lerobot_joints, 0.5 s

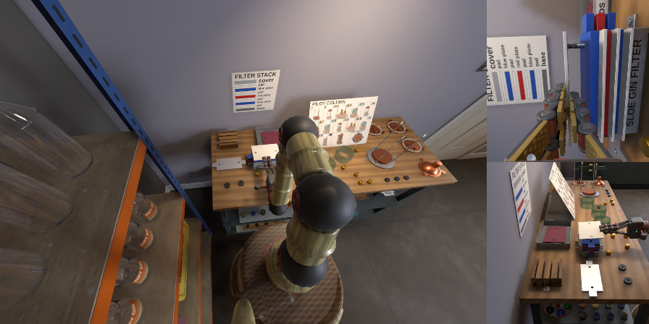R joints 20 22 68 105 -7 -101 88, 524 -144 112, 97 -23 -8, -7 2 -100, 3. Torso joints 268. Base. Camera 43 166 927, 52 -19 -83, -34 -94 0
{"j1.pos": 19.9, "j2.pos": 22.1, "j3.pos": 68.4, "j4.pos": 105.2, "j5.pos": -6.7, "j6.pos": -101.5, "j7.pos": 88.2, "grip.pos": 2, "t1.pos": 268.0, "forward.pos": 0.0, "left.pos": 0.0, "turn_left.pos": 0.0}

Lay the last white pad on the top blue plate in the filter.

{"j1.pos": 19.8, "j2.pos": 24.0, "j3.pos": 69.1, "j4.pos": 103.2, "j5.pos": -6.7, "j6.pos": -102.2, "j7.pos": 88.1, "grip.pos": 0, "t1.pos": 268.0, "forward.pos": 0.0, "left.pos": 0.0, "turn_left.pos": 0.0}
